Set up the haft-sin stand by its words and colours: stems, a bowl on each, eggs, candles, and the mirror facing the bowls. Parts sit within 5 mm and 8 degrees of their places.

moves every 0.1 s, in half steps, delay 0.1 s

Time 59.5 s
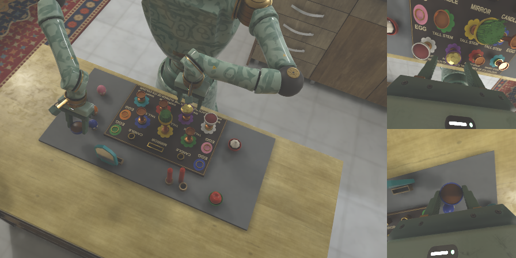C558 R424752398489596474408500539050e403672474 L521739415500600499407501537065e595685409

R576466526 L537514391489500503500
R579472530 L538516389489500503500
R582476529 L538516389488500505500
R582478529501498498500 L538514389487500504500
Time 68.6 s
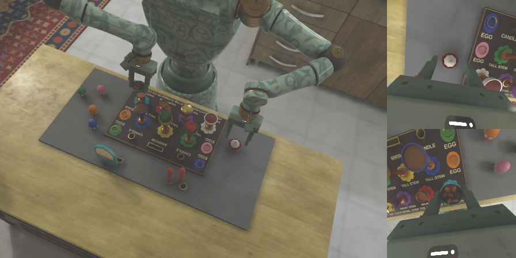C558 R473747440489596474408500538050e412670466 L565756392490596475407500537065e634688438

hold
hold
hold
hold
R500506500 L500510500
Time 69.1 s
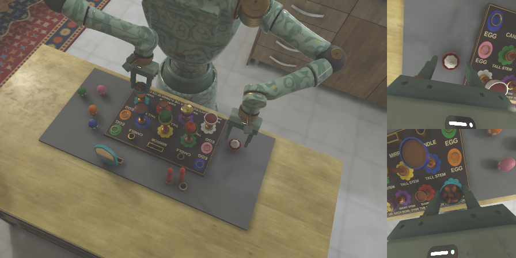C558 R473748440490596475408500538050e412670466 L565757392490596475407500537065e634688438

R500514500 L500522500
R501516498 L499534502
R502516501 L497538501
R502516501 L499534502
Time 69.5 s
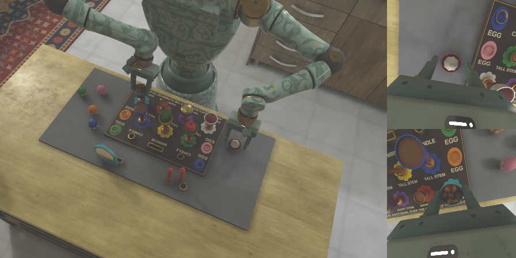C558 R473751440490596475408500538050e412673465 L565763392490596475407500537065e633690437

R501516503 L500524500
R499510502 L500512500
L500504500
hold
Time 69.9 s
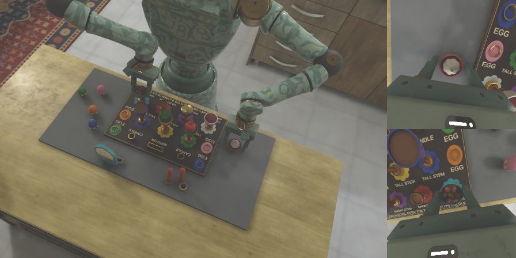C558 R473754440490596474408500538050e412674465 L565767392490596475407500537065e633692436

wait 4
R500500500
hold
hold
R500500500500498500512 L499498502500500500483
hold
hold
